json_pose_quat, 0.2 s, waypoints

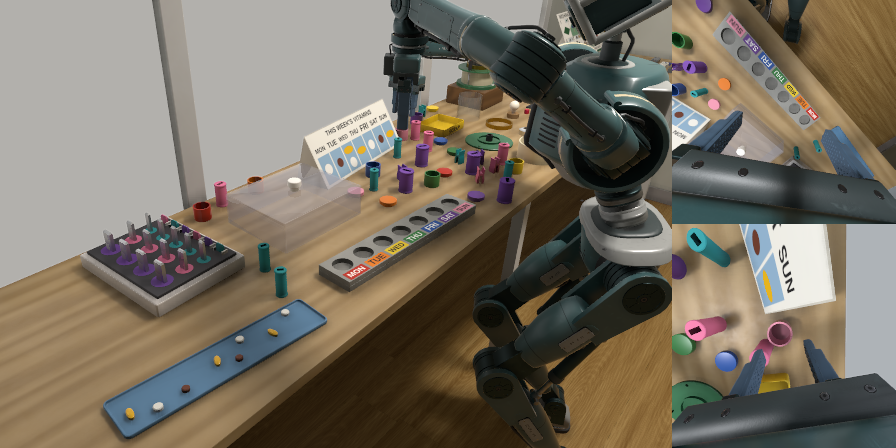R 464 -565 93, 5 11 -99, 90 -44 0, 54. L 433 156 326, 0 0 -100, 0 100 0, 110. Base. Camera 391 1237 685, 14 -86 -50, -99 -17 0
{"right": {"position": [0.464, -0.565, 0.093], "rotation": [0.032, -0.848, -0.527, -0.049], "gripper": 0.054}, "left": {"position": [0.433, 0.156, 0.326], "rotation": [0.000, 0.000, -1.000, 0.000], "gripper": 0.110}, "base": [0.000, 0.000, 0.000]}

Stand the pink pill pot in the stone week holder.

{"right": {"position": [0.465, -0.557, 0.087], "rotation": [0.030, -0.886, -0.459, -0.062]}, "base": [-0.001, 0.000, -0.001]}
